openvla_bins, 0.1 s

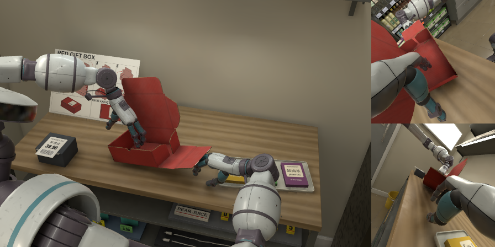R 68 201 1452, -48 52 70, -72 -70 2, 40, tips 21 28 153, 30 88 154, 5 89 155. L -253 51 1589, -12 77 63, -84 -42 35, 119, tips 21 24 146, 30 -137 150, 6 -137 151. Base. Camera 1057, 2 -81 -59

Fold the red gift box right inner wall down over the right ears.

128 128 128 128 128 128 87 128 128 128 128 128 128 128 128 128 130 134 131 128 128 128 255 128 126 129 128 128 128 128 129 129 128 128 128
